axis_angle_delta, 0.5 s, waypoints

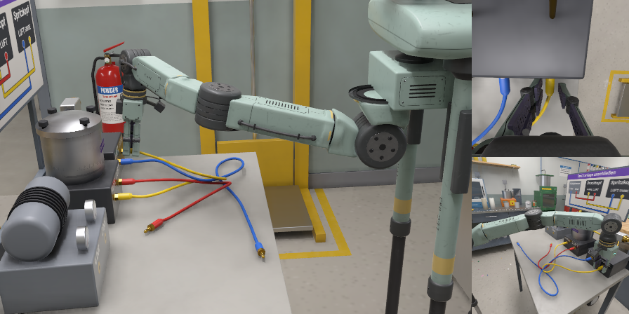R 820 -344 911, 14 0 -99, 1 -100 0, 29. Base. Camera 589 1200 1503, -4 -92 -38, -100 5 -3

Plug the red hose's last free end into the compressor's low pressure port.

position: -2.0 5.0 4.4; rotation: -0.01 0.05 1.00 8.0
base: 0.0 0.0 0.0
